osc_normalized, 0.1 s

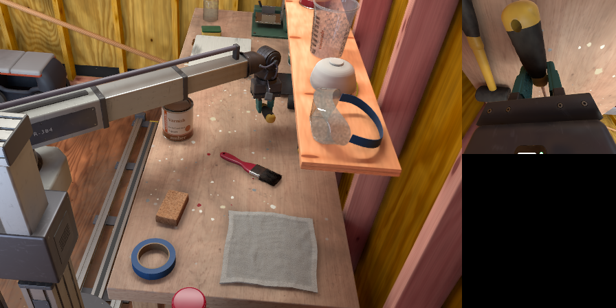R 533 -665 99, -7 -4 -100, -26 97 -2, 28. Camera -777 -575 957, 77 1 -64, 6 -100 6

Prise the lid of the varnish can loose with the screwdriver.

[-0.055, 0.027, 0.014, -0.054, 0.087, 0.036, 0.49]
